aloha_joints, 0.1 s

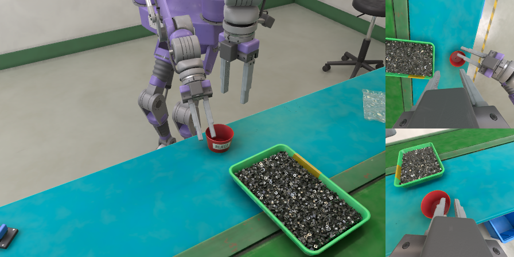R joints -46 73 105 -2 35 7, 570 491 793, 49 58 -65, 65 -74 -16, 22. L joints 33 53 81 4 83 -48, 555 552 935, 0 0 -100, -25 -97 0, 50. Torso joints 285. Camera 1203 844 1393, -66 -41 -63, -53 85 0
[0.576, 0.929, 1.409, 0.073, 1.452, -0.837, 0.62, -0.807, 1.266, 1.840, -0.029, 0.613, 0.123, 0.27, 0.285]

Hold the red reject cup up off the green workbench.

[0.576, 0.927, 1.410, 0.073, 1.452, -0.837, 0.62, -0.809, 1.227, 1.847, -0.032, 0.612, 0.127, 0.27, 0.285]
